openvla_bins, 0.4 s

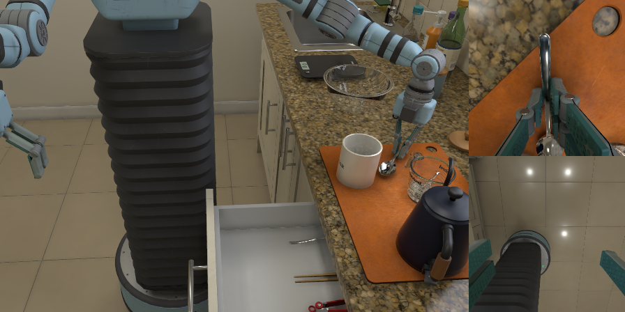R -396 27 728, -1 79 62, -100 4 -6, 120. L 430 -18 1105, -7 83 56, 78 39 -49, 9. Camera 829, 1 -79 -61

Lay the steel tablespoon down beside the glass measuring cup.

128 128 128 128 128 128 255 128 128 128 128 128 128 59
